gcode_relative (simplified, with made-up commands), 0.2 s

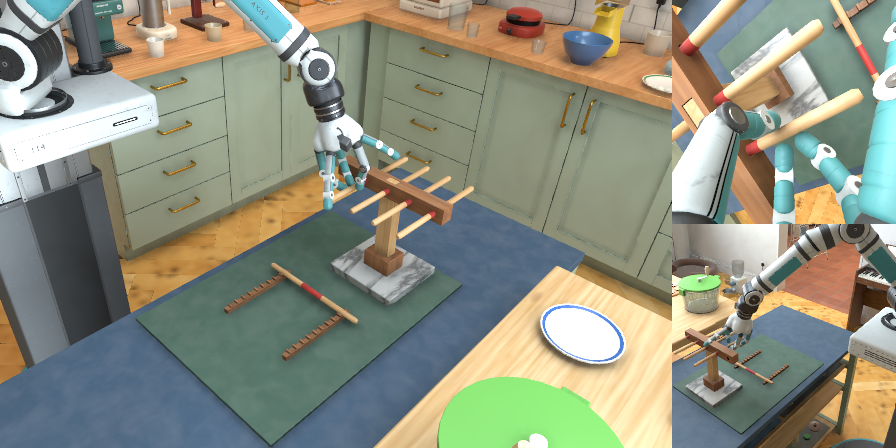R 575 406 247, 34 12 -93, -94 0 -34, 21, tips 0 -18 146, 109 -35 133, 11 15 146, -10 15 146, -111 -36 130. Base. Camera 1232 -384 857, -54 62 -57, 73 68 5

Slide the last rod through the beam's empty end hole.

G91 G1 X-7.1 Y-9.5 Z16.9 A1.8 B0.8 C-4.5 S20.5
